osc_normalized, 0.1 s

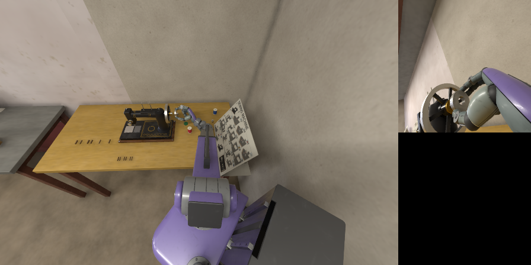R 519 -376 992, 81 58 0, 45 -62 64, 38, tips 16 19 122, 24 73 123, 6 72 123, -8 29 64, -17 31 56. Base. Head -55 52. Camera -1 108 1669, 35 -50 -79, -82 -58 0

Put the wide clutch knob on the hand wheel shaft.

[0.016, 0.014, -0.002, 0.000, -0.001, 0.007, 0.50, 0.000, 0.000, 0.000, 0.000, 0.000, 0.000, 0.000, 0.000, 0.000, 0.000, 0.000, 0.000, 0.000, 0.000, 0.000, 0.000, 0.000, 0.000, 0.000, 0.000]
